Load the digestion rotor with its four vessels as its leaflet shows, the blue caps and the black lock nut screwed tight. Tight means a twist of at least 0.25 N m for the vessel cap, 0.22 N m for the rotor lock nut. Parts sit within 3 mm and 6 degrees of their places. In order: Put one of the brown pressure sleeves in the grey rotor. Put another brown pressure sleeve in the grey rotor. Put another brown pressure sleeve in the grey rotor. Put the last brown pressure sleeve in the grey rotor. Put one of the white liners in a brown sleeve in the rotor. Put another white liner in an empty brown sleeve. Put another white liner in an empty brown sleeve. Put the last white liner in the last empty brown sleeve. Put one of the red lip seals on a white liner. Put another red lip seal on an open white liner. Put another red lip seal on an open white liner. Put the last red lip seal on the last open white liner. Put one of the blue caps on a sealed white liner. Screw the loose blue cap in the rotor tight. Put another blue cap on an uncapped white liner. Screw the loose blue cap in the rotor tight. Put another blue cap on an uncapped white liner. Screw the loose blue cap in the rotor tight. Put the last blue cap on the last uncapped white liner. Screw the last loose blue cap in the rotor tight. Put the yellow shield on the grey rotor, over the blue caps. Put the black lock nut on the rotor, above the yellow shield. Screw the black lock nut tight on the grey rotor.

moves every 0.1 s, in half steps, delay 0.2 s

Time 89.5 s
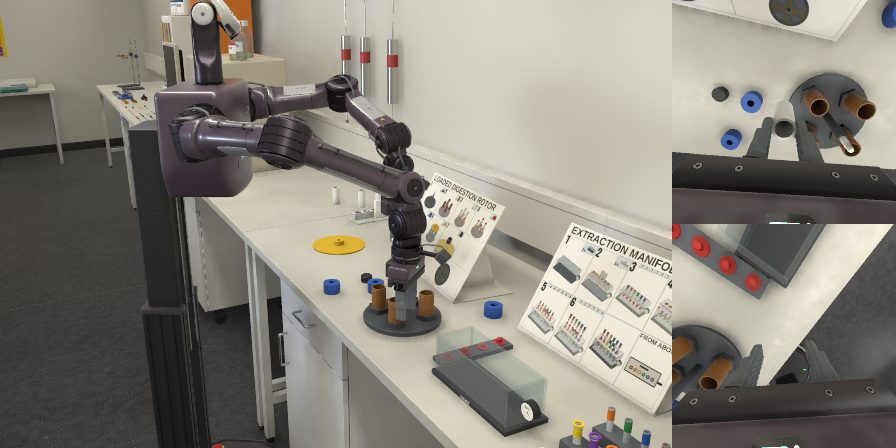C519 R536668592500600500454500411053e472563573 L541658675499600500542501409028e502564731

L510518475
L501512493
L498504501
hold
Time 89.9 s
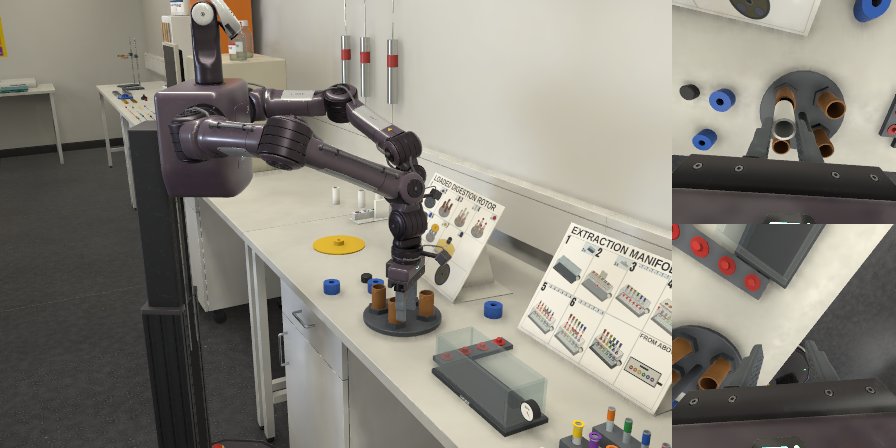C519 R536668592500600500454500411053e472563573 L545662665499600500542501409028e501567720

hold
hold
hold
L495498503
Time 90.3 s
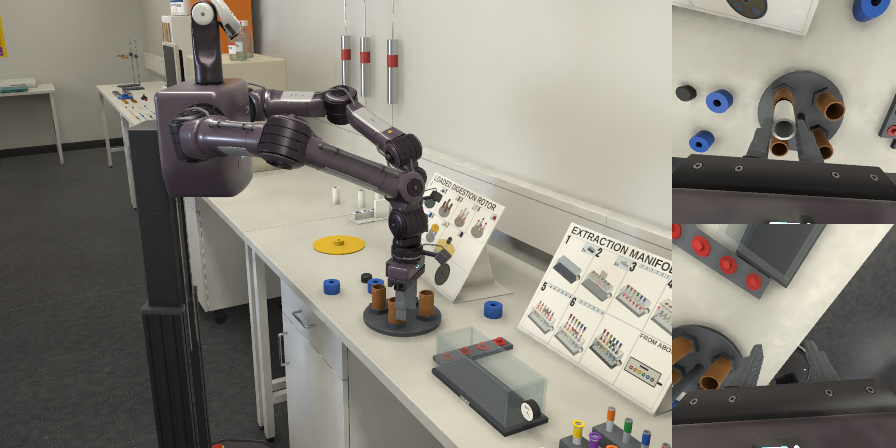C519 R536668592500600500454500411053e472563573 L545662665500600500542500409028e501567720

L493498504
hold
hold
hold
